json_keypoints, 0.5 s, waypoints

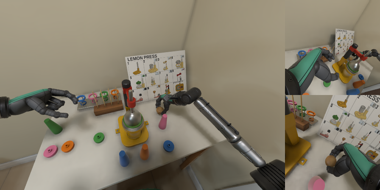R 524 -147 50, -7 23 -97, 97 24 -1, 35, tips 15 21 124, 24 71 125, 6 72 125, -10 40 62, -21 40 56. L 407 229 239, -9 -83 -55, -99 10 2, 50, tips 15 -14 124, 24 -79 125, 6 -79 125, -10 -40 66, -21 -39 59. Base. Camera 151 -7 522, 73 -7 -68, -8 -100 1
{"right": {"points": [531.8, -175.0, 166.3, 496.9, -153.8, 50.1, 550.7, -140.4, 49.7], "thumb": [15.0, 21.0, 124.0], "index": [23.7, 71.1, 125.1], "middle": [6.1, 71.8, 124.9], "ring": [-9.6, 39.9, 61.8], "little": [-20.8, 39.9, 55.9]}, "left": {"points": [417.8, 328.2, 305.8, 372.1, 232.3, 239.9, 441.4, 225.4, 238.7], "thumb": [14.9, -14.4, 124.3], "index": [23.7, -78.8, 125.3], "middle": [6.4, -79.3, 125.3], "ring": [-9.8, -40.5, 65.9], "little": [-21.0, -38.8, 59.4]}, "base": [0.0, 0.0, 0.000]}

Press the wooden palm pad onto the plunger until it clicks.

{"right": {"points": [531.9, -175.9, 174.0, 504.3, -151.9, 57.9, 543.6, -142.1, 57.6], "thumb": [17.0, 37.9, 120.0], "index": [22.9, 62.6, 123.3], "middle": [5.5, 63.5, 122.9], "ring": [-9.5, 40.7, 57.6], "little": [-21.2, 40.8, 52.5]}, "left": {"points": [417.7, 328.2, 305.7, 372.2, 232.3, 239.9, 441.3, 225.4, 238.7], "thumb": [15.0, -15.1, 124.3], "index": [23.6, -79.3, 125.3], "middle": [6.4, -79.4, 125.5], "ring": [-9.8, -40.5, 65.2], "little": [-21.4, -39.5, 59.0]}, "base": [-0.1, 0.0, 0.000]}
